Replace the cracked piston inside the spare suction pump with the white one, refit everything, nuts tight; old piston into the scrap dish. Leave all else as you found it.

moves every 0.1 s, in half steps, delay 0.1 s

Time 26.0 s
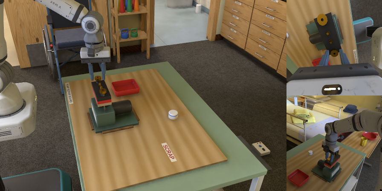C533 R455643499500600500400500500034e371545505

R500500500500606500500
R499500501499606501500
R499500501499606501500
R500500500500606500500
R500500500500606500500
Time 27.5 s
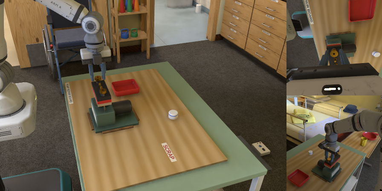C533 R455643499500600500598500520034e371545505

R500500500499606499500
R500500500500606500500
R500500500500606500500
R500500500500600500500
R500500500500564500500
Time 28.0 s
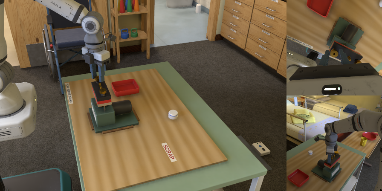C533 R455643499500600500571500429034e371545505

hold
hold
R500500500500500500466
hold
hold
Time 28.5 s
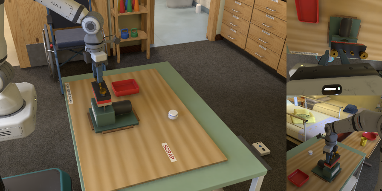C533 R455644499500600500548500412034e371545505

hold
hold
hold
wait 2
R499498499500456500500
R499498499500412500500
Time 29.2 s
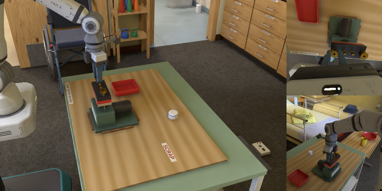C533 R455644500500600500551500414023e371545505

R499498499500394500500
R499498499500394500500
R499498499500394500500
R499498499500394500500
R500498500500392500500
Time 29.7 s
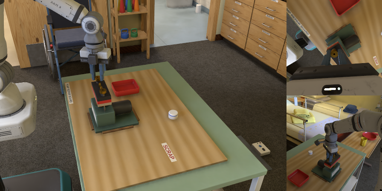C533 R454644500500600500600500493023e371545505

R501498499501392501500
R501498499501394501500
R501498499501394501500
R501496499500394500500
R501496499500394500500
